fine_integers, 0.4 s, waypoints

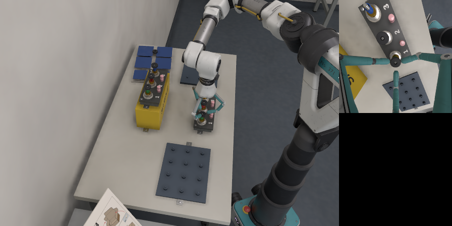R 283 -320 71, 0 0 -100, -7 100 0, 35, tips 0 -23 166, 21 11 167, -20 13 168. Base. Camera 743 461 1063, -25 -63 -74, -94 35 2
28282,-32011,7079,1177,-31391,-31,3473,0,-2323,16650,2129,1130,16745,-2000,1320,16759,0,0,0

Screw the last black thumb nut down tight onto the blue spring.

28313,-32015,8367,1312,-31381,-31,3501,0,-2392,16705,2134,1153,16741,-2093,1246,16755,-22,-60,8
